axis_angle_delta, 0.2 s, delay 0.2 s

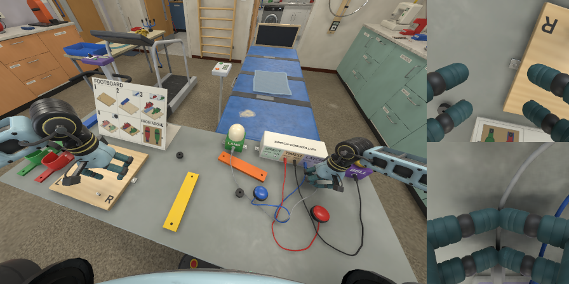R 405 -417 22, -4 1 -100, 25 97 0, 0, tips 19 -5 110, 19 7 109, -19 7 108, -19 -7 108. L 341 321 181, 0 0 -100, -1 100 0, 44, tips 19 30 114, 19 -30 114, -19 -30 114, -19 30 114. Base. Camera 130 2 586, 66 2 -75, 3 -100 0

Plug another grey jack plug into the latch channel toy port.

right position: 1.7 -0.9 0.5; rotation: 0.27 0.96 0.12 3.6; gripper: 0.0; thumb: 0.0 0.9 -0.7; index: 0.0 -1.2 -0.9; middle: 0.0 -0.8 -0.7; ring: 0.0 0.8 -0.7
left position: 0.1 0.0 0.0; gripper: 4.4; thumb: 0.0 0.0 0.0; index: 0.0 0.0 0.0; middle: 0.0 0.0 0.0; ring: 0.0 0.0 0.0
base: 0.0 0.0 0.0
